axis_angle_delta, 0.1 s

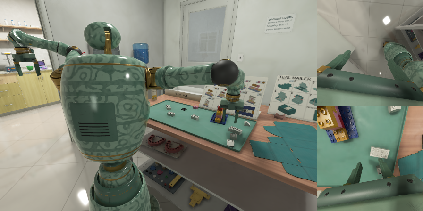R 145 -635 78, 0 -1 -100, -41 -91 1, 48. L 252 580 335, 0 0 -100, 0 -100 0, 110. Base. Camera -642 -295 453, 94 7 -34, 7 -100 -2

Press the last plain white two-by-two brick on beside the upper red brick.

right position: -4.3 0.0 -1.5; rotation: 0.62 -0.36 0.70 0.7
left position: 0.0 0.0 0.0
base: 0.0 0.0 0.0
